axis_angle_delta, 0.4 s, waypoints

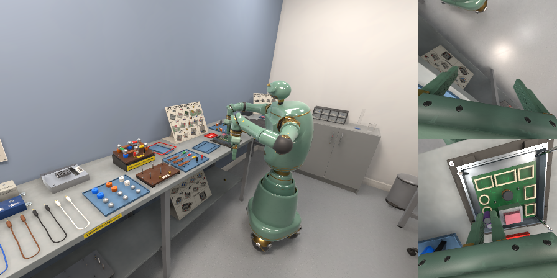R 446 -214 68, 1 0 -100, 55 84 0, 14. L 433 331 123, 1 0 -100, -1 100 0, 110. Base. Camera 535 1407 627, 4 -93 -37, -100 -7 7

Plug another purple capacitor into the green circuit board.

right position: 0.0 -0.1 -0.9; gripper: 0.0
left position: 0.0 0.0 0.0
base: 0.0 0.0 0.0
